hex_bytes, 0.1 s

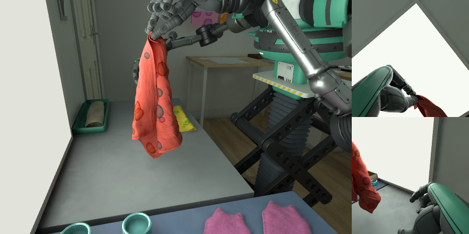R -98 187 739, 17 73 -66, -83 -25 -49, 40, tips 15 9 124, 15 84 125, 7 43 74, -10 41 66, -22 39 60. L -45 8 465, -65 75 -10, 74 66 12, 0, tips 15 -38 126, 17 -52 126, 6 -44 67, -10 -42 59, -21 -40 53. Base. Camera 1089, 1 39 92, 100 -2 0

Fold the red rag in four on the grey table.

8057FD7FF80080080095E8008008008008008008008008008008008008008008008007FB7F5800800800FFC800800800800800800800800800800800800800800800800800800
